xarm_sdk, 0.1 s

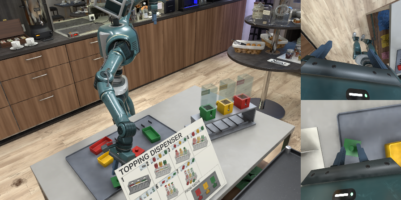R 6 -842 51, -29 -25 -93, -66 75 1, 35. L 300 291 430, 0 0 -100, 0 -100 0, 110. Base. Camera 124 -1580 831, 5 86 -50, 99 -9 -6
right.set_servo_cartesian([5.9, -842.0, 50.8, 179.6, -22.2, -138.3])
right.set_gripper_position(267)
left.set_servo_cartesian([300.5, 291.3, 429.8, 180.0, 0.0, 0.1])
left.set_gripper_position(850)
base.move(0.0, 0.0, 0.0)

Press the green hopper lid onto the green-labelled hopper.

right.set_servo_cartesian([6.0, -842.7, 37.9, 179.6, -22.2, -138.3])
left.set_servo_cartesian([300.4, 291.3, 430.1, 180.0, 0.0, 0.1])
base.move(0.2, 0.1, 0.0)
